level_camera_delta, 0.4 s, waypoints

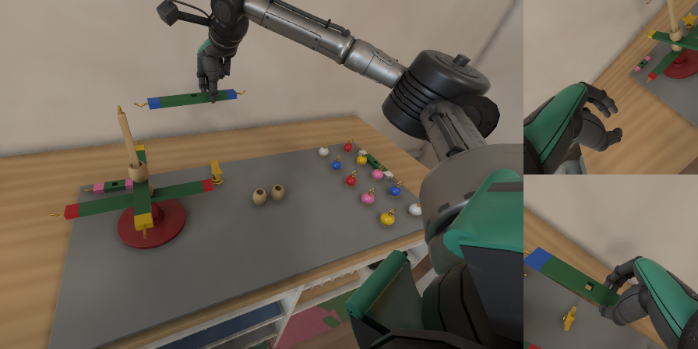R -100 244 562, -2 100 -2, -41 1 91, 23, tips 15 26 124, 24 63 125, 6 64 125, -10 42 56, -22 42 51. L -447 212 137, 0 100 1, 14 1 -99, 26, tips 15 -27 124, 24 -67 125, 6 -68 125, -10 -40 66, -22 -39 60. Base. Head -40 34. Camera 520, 6 65 75, 100 -10 0

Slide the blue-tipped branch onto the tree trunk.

R432423371499503502486t501517495i499492497m500492497r500500500l501499500 L500500500500500500501t500501501i500500500r500500500l500500500 B500500500 E500500
